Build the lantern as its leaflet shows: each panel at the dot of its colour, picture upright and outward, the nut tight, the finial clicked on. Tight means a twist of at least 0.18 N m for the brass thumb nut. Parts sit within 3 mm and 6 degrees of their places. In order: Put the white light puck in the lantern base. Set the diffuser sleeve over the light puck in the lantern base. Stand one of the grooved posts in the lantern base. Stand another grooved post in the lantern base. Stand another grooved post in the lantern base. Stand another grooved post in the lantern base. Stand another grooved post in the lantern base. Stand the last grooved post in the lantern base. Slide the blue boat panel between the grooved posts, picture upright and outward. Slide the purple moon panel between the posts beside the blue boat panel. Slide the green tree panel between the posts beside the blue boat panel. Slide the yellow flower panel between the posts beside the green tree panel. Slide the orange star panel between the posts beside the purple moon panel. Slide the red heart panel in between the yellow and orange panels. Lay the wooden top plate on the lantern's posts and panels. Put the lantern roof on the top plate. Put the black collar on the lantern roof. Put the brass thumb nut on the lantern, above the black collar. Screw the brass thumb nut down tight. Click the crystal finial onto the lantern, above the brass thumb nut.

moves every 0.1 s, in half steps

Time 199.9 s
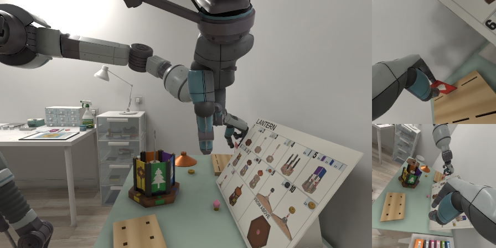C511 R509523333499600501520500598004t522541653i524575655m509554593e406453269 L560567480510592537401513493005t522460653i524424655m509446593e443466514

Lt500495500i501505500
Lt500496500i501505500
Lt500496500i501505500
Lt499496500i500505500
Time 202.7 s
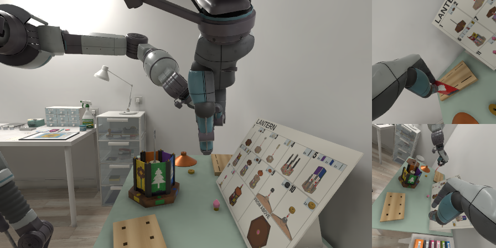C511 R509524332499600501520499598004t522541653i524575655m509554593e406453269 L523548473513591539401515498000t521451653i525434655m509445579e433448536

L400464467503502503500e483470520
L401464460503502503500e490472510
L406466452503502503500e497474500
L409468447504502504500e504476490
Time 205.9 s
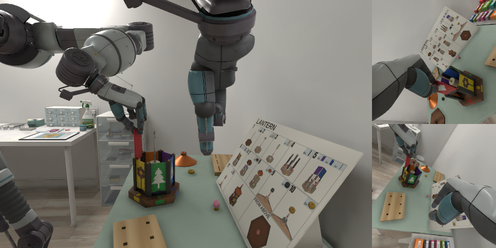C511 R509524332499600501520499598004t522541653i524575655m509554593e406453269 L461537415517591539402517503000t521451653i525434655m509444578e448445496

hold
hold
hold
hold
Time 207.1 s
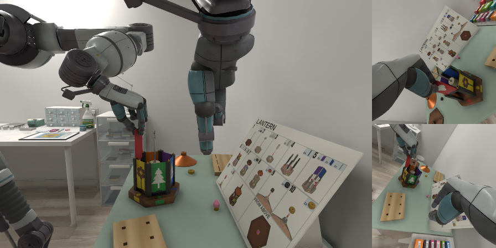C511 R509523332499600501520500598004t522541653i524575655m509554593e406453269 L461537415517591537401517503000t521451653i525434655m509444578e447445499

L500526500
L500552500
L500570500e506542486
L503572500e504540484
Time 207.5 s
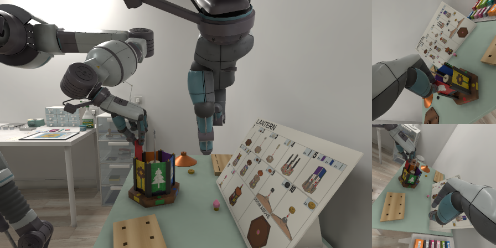C511 R509523333499600501520500598004t522541653i524575655m509554593e406453269 L461548416517591538401517503000t521451653i525434655m509444578e448451497

L500570500e503542486
L497564500e503542489
L500548500e500532492
L500534500e500522494
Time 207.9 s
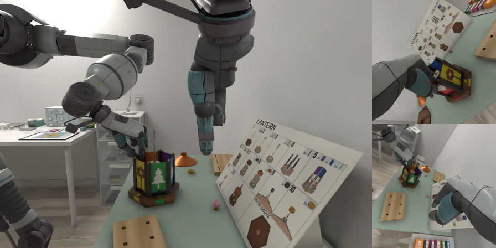C511 R509523332499600501520500598004t522541653i524575655m509554593e406453269 L461560416517591538401517503000t521451653i525434655m509444578e449460495

hold
L497506500
hold
L500502500
Lt503490497i502511496
Lt501497499i500504499
Lt500501500i500499500
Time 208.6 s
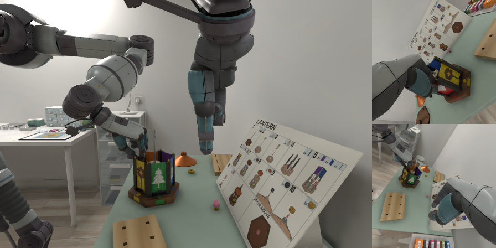C511 R509523333499600501520500598004t522541653i524575655m509554593e406453269 L461561416517591537401517503000t521451653i525433655m509444578e449461494

hold
Lt500501500
Li500499500
Lt501503500i500497500
Lt501507500i499491500m500501504
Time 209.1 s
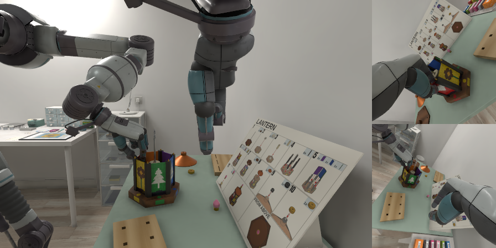C511 R509523333499600501520500598004t522541653i524575655m509554593e406453269 L461562415517591537401517503000t521454653i525431655m509444578e449461494

Lt501507500i499493499m500502509
Lt500504500i499496500m500501509
L500496500t500501500
L500476500m500499504
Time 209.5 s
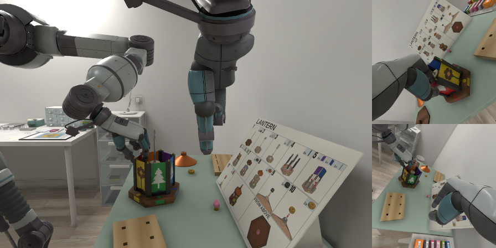C511 R509523332499600501520500598004t522541653i524575655m509554593e406453269 L461561415517591537401517503005t521460653i524424655m509445588e449461494

L500452503
L498432516499500501500m500500503e494450531
L498428535494502503500e487440558
L498448566490506504500m500501502e471448602
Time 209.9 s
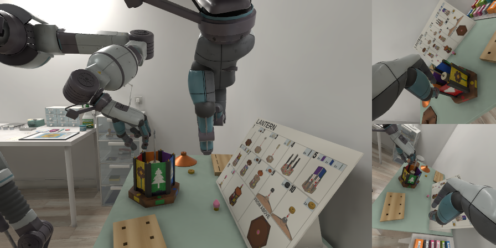C511 R509523332499600501520499598004t522541653i524575655m509554593e406453269 L461549418517592536401516504005t522460653i524424655m509445591e447452501

L498476589487508507500e456468627
L499492568
hold
L500500500
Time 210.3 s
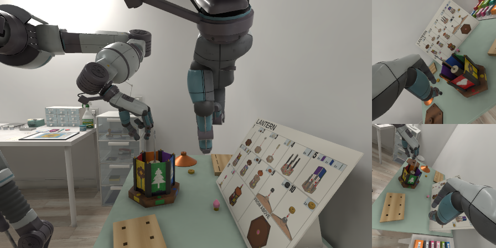C511 R509523334499600500520500598004t522541653i524575655m509554593e406453269 L460546432515594529401514506004t521460653i524424655m509446593e441447519

hold
hold
Lt500505501i500492501m499500505
Lt499521503i502474503m498496524
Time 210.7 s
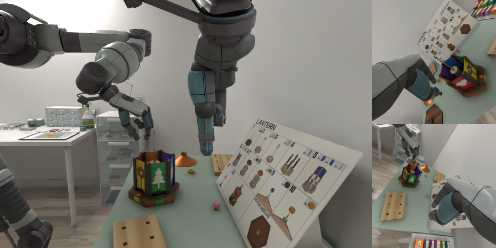C511 R509523332499600501520499598004t522541653i524575655m509554593e406453269 L460546430515594530401514506006t521461653i523422656m509446594e441447519

Lt500537502i505466502m498471550
Lt501542499i507466500m499433553
Lt501530497i507474496m502437532
Lt500519496i505482496m502461508
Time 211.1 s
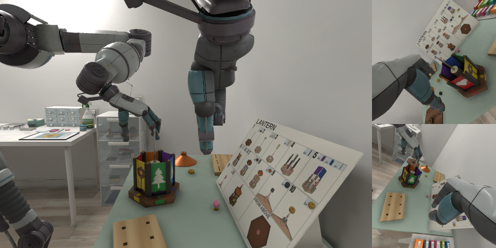C511 R509523332499600501520500598004t522541653i524575655m509554593e406453269 L460546431515594530401513506100t522505654i531381656m507388655e441447519

Li503490498m502481500
hold
hold
Lm500499500
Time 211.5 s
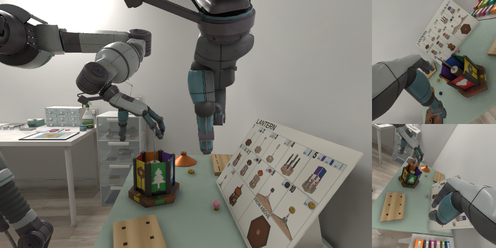C511 R509523333499600501520500598004t522541653i524575655m509554593e406453269 L460546431515594530401514506119t521514652i533371654m509370655e441447519

hold
L501502504499500501500t500493502i500505501m500503500
L500508517497502503500t500489502i500509501m500507500
L500512528496502501500t500487501i500511500m500509500
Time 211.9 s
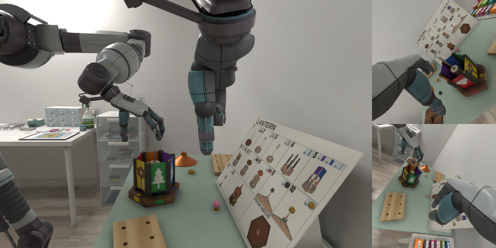C511 R509523332499600501520499598004t522541653i524575655m509554593e406453269 L460547433514595529401512507108t521505654i533379655m509375655e440448521

L498514533496502501500t500489500i500510500m500510500
L498516535494502503500t500491499i500509500m500510500e478500544
L500518542494502503500t500491500i500510500m500511500e473500552
L501520547493504504500t500491500i500510500m500511500e466502562
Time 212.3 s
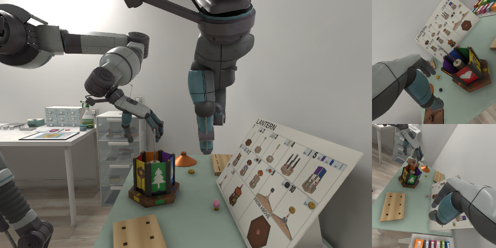C511 R509523333499600501520499598004t522541653i524575655m509554593e406453269 L460550439513596525401512508085t522494653i533390655m509386655e436448530

L498524549493504504500t500490500i500511500m500511500e463506565
L498522549493504504500t500490500i500511500m500511500e460504565
L498522549493504504500t500491500i500511500m500511500e457506562
L498524549493504504500t500491500i500505500m500511500e451516567
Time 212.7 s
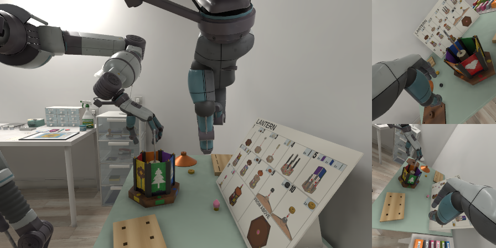C511 R509523333499600501520500598004t522541653i524575655m509554593e406453269 L460555451510597520401508511056t521481653i533406655m509403655e428449543

L498524549491504503500t500492500i500505500m500505500e441534574
L500524551490502504500t500498500i500504500m500505500e436536574
L500522554491502506500t500498500
L500522551493504504500t500498499m500503499
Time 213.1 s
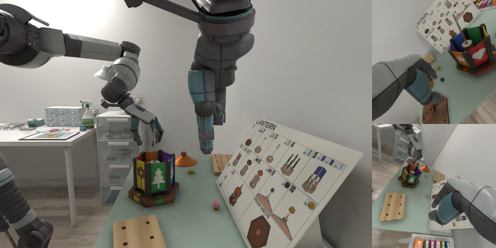C511 R509523333499600501520500598004t522541653i524575655m509554593e406452269 L459560460508599515401506512046t522476653i533410655m509409655e416455558

L498524549493504504500t500500499m500501500e434530559
L498524549493504504500t500499500e430536560
L500524551491504503500e434524550
L500522551491504503500e443506542
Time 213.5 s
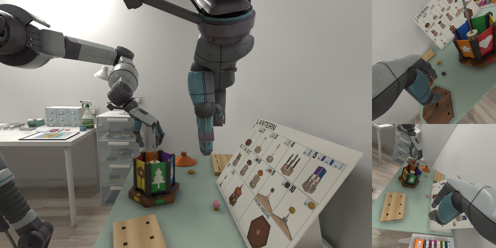C511 R509523333499600501520500598004t522541653i524575655m509554593e406453269 L459565471505599509401504515044t522474653i533410655m509410655e403460569

L500522551493502504500e443506539
L498524549493502504500e439520538
L501524547493502504500e439522535
L498526547493502504500e447514529
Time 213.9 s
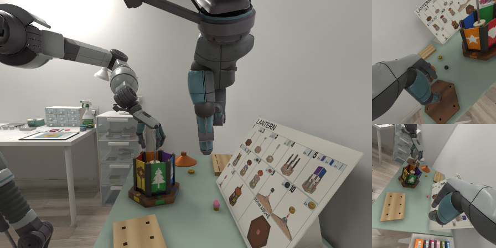C511 R509523332499600501520500598004t522541653i524575655m509554593e406453269 L459570480502600505401501517044t522474653i533410655m509410655e391463577

L500524545493502504500
L498524538494502503500
L501522524496502501500
L500524511
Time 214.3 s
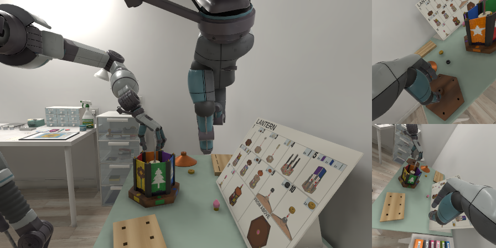C511 R509523333499600501520500598004t522541653i524575655m509554593e406453269 L459575488500600500402500518044t522474653i533410655m509410655e384464581

L501524507
L499520504
L500510503
hold
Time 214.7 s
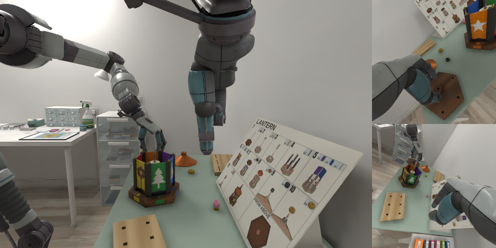C511 R509523333499600501520500598004t522541653i524575655m509554593e406453269 L459579488500600500402500518044t522474653i533410655m509410655e384466581

L500500500499500501500
hold
L500500500500500500500
L500508500
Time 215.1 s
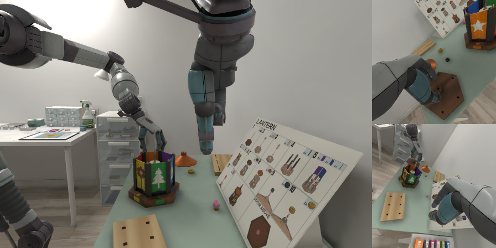C511 R509523332499600501520500598004t522541653i524575655m509554593e406453269 L459579488499600500402499518044t522474653i533410655m509410655e384466581

L499526501e510508493
L499540501
L500540500
L500532500
